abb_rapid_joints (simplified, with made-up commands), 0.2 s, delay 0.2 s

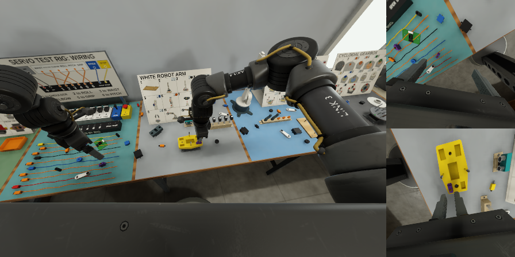R joints 95 2 -113 99 -67 1 -93, 462 -31 919, 0 0 -100, 99 16 0, 19. L joints 118 67 -123 136 -78 3 118, 355 406 1009, 0 0 -100, -62 -78 0, 110. Torso joints 792. Base. Head 0 55. Camera 123 0 1477, 57 0 -82, 0 -100 0
T_ROB_R: MoveAbsJ [94.7,2.3,-113.1,98.9,-66.8,0.9,-93.3], v10, fine, tool0;
T_ROB_R: g_MoveTo 19.3;
T_ROB_L: MoveAbsJ [118.3,66.7,-123.4,135.9,-77.5,2.7,117.8], v10, fine, tool0;
T_ROB_L: g_MoveTo 110.0;
Set_torso [791.7];
Set_base [0.0,0.0,0.0];
Set_head [0.1,54.9];

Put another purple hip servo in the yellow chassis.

T_ROB_R: MoveAbsJ [95.0,6.1,-113.0,103.9,-67.1,-0.6,-90.7], v100, fine, tool0;
T_ROB_L: MoveAbsJ [114.4,68.4,-124.5,133.4,-75.7,-1.5,110.2], v80, fine, tool0;
T_ROB_L: g_MoveTo 70.0;
